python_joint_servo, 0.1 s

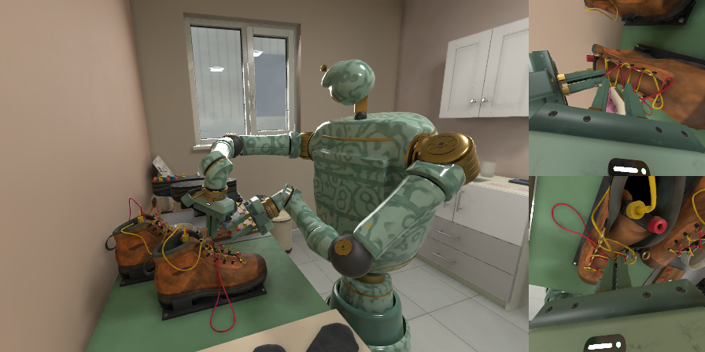R joints 103 27 -98 93 -132 112 -1, 527 -147 958, 7 -19 -98, 50 -84 20, 4. L joints 58 -6 -85 101 23 -117 22, 466 -141 947, 89 -18 -41, -39 14 -91, 26. Torso joints 298. Base. Camera 710 511 1280, -47 -85 -22, -87 49 -3
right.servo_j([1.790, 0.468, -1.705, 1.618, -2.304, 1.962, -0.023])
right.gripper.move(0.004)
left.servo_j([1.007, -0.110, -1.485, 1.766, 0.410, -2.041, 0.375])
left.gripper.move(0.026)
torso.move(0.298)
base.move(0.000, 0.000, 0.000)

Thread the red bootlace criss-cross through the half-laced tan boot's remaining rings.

right.servo_j([1.831, 0.362, -1.793, 1.499, -2.231, 1.998, -0.303])
right.gripper.move(0.000)
left.servo_j([1.009, -0.110, -1.485, 1.765, 0.411, -2.038, 0.374])
